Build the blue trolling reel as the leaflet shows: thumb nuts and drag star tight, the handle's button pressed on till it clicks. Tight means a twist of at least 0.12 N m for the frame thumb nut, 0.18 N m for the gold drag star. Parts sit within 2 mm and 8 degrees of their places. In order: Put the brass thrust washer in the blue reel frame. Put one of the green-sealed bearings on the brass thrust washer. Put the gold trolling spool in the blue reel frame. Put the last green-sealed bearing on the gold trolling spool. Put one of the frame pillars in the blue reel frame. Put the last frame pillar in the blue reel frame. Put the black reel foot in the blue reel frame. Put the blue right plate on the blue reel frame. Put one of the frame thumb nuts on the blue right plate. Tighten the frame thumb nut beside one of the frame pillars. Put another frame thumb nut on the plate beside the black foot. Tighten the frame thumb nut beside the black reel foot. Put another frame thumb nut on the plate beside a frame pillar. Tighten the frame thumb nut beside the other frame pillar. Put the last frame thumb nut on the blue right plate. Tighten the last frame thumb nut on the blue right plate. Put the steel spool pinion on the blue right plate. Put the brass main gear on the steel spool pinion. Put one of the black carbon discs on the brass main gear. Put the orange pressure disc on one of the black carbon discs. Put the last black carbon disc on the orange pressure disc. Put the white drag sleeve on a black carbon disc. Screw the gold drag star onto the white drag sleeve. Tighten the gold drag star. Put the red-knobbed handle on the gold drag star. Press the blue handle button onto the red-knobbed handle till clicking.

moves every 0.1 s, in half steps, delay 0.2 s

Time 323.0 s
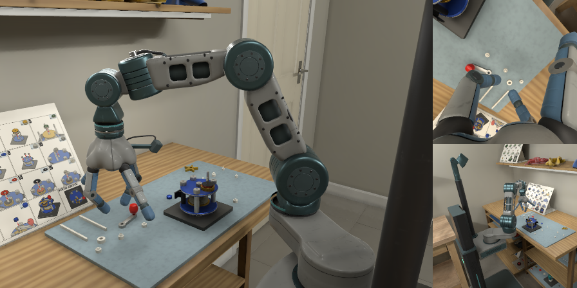C518 R443597442501600499435500424028t500476657i624500638m500524657r376500638e516518445

R489538495
R497526498
R500514500
hold
hold
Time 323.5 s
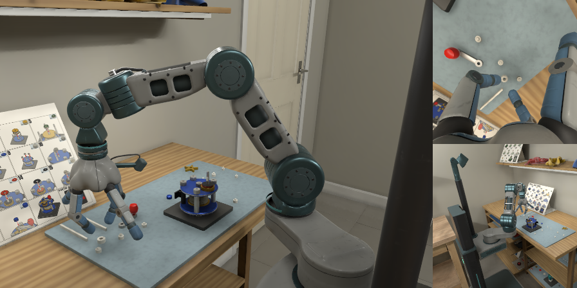C518 R437607438501600500440500420028t500476657i624500638m500524657r376500638e506522442

hold
hold
R499516502
R500532503499498502500
R500536503
R500526500
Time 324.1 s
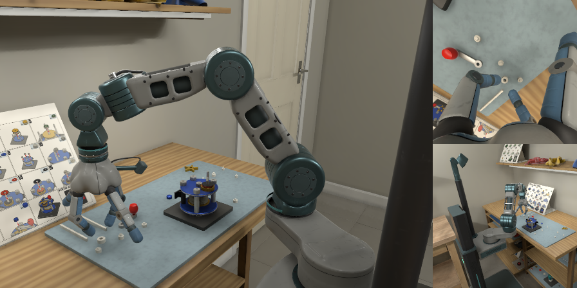C518 R437609438500600500440500420028t500476657i624500638m500524657r376500638e506522442

R498514499
hold
hold
hold
hold
Rt500504500m500495500
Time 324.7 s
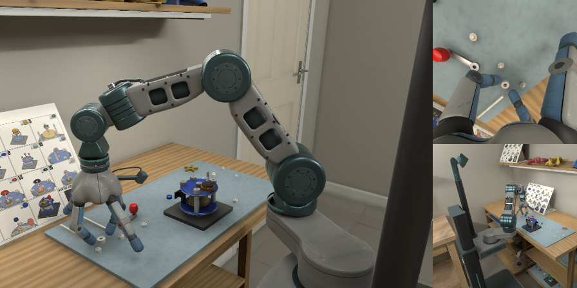C518 R437614439500600499441499419028t500476657i624500638m500524657r376500638e505524443

hold
Rt500504500
Rt500504500m500495500
Rt500504500m500495500
Rt500504500m500495500
Rt500505500m500495500
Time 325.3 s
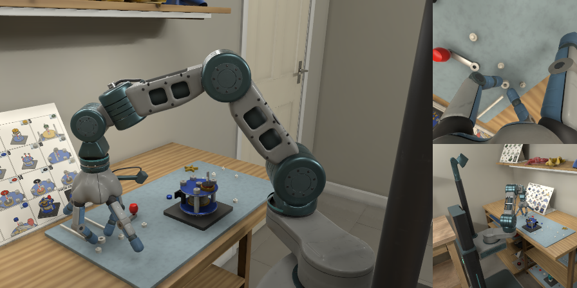C518 R437614439500600499441499419017t500482657i624500638m500518657r376500638e505523443

Rt500504500m500495500
Rt500505500m500495500
Rt500501499m500499499
Rt500506497i498500502m500491495r501500501
Rt500507496i496500504m500489494r504500503
Rt500507497i494500505m500489495r505500505
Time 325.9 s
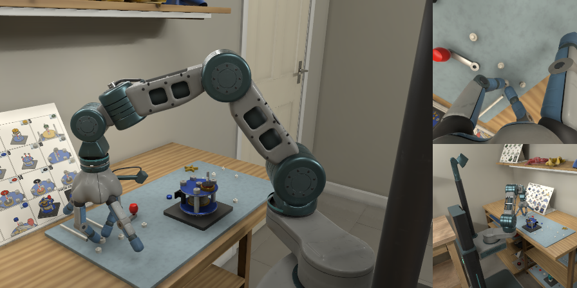C518 R437614439500600499441499419006t500488658i624500638m500512658r376500638e505523443

Ri494500505m500490495r506500505
Rt500506497i495500504m500489494r507500505
Rt500507496i493500505m500488493r507500505
Rt500508496i493500505m500487493r507500505
R500500500t500509496i493500505m500486492r507500505
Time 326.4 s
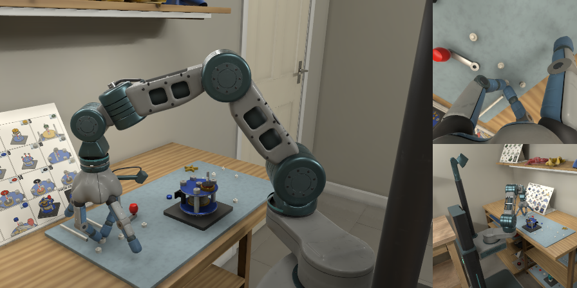C518 R437614439500600499441499419000t500490656i618500643m500508656r382500644e505523443

R500496500t500510495i493500505m500485491r507500505
R500490500t500510494i493500505m500483490r507500505
R500484500t500511493i493500504m500482489r506500504
R503480500
R508472503
